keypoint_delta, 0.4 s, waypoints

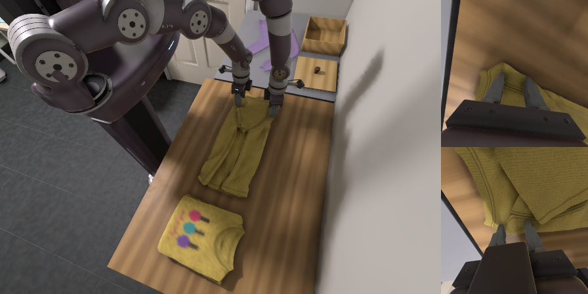R 39 711 639, -1 100 0, -38 -1 -93, 42. L 177 711 569, 1 100 -1, -7 -1 -100, 42. Base. Camera 728, -6 87 48, 100 7 0

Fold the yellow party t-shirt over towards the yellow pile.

R499502498498500496502500505 L500503499501500504500500495 B500500500
